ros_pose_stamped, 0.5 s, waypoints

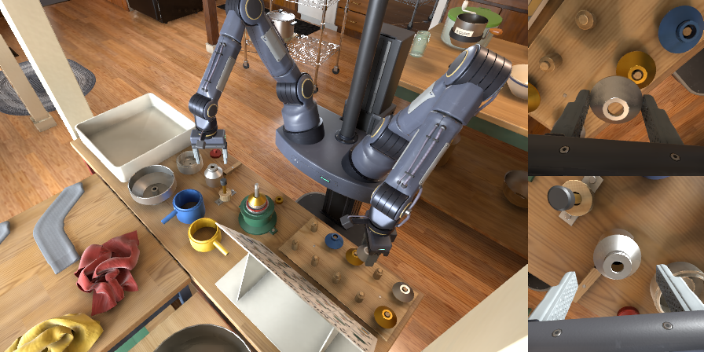R 429 -259 892, 0 0 -100, 71 -71 0, 86. L 354 335 883, 1 0 -100, -76 -65 -1, 56. Base. Camera 883 454 1670, -49 -49 -72, -70 71 0
right_pose: {position: {x: 0.4290, y: -0.2594, z: 0.8916}, orientation: {x: 0.924, y: 0.382, z: 0.000, w: 0.002}}
right_gripper: {position: 0.0859}
left_pose: {position: {x: 0.3539, y: 0.3348, z: 0.8826}, orientation: {x: -0.908, y: 0.420, z: -0.003, w: 0.003}}
left_gripper: {position: 0.0562}
base: {forward: 0.0000, left: 0.0000, turn_left: 0.000}

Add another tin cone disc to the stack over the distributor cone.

right_pose: {position: {x: 0.4293, y: -0.2594, z: 0.8915}, orientation: {x: 0.924, y: 0.382, z: 0.000, w: 0.001}}
left_pose: {position: {x: 0.3985, y: 0.1504, z: 0.9570}, orientation: {x: -0.908, y: 0.420, z: -0.003, w: 0.002}}
left_gripper: {position: 0.0525}
base: {forward: -0.0001, left: -0.0002, turn_left: 0.000}
